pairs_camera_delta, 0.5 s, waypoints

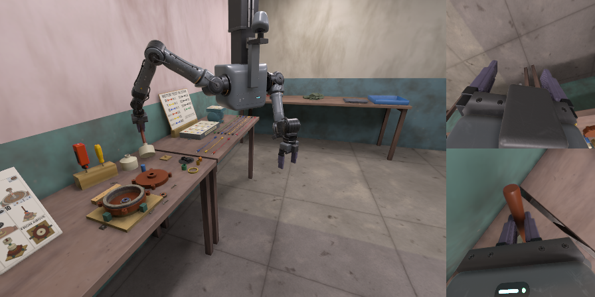R -559 -130 1413, -15 72 68, 89 -20 41, 20. L 343 80 1104, 3 93 38, -81 24 -53, 94. Base. Camera 1374, -3 -92 -38

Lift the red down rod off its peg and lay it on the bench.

R: position x=+13 y=+4 z=-18 rotation rx=-11.0 ry=-2.6 rz=-7.4 grip=-20 | L: position x=+0 y=+0 z=-1 rotation rx=+0.0 ry=+0.0 rz=+0.0 | base forward=+0 left=+0 turn_left=+0.0
